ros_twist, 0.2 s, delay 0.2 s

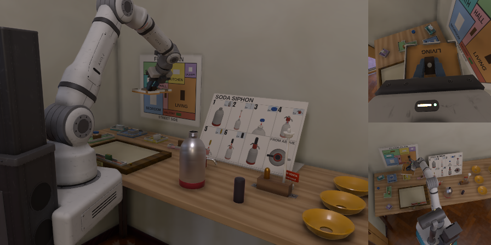R 696 4 287, 41 57 -71, 81 -58 0, 23. Base. Camera -634 -531 422, 94 26 -21, 27 -96 2

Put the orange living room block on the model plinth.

twist: {linear: {x: -0.059, y: 0.003, z: -0.035}, angular: {x: 0.00, y: 0.00, z: 0.39}}
gripper: {position: 0.000}
cmd_vel: {linear: {x: 0.000, y: 0.000}, angular: {z: 0.00}}
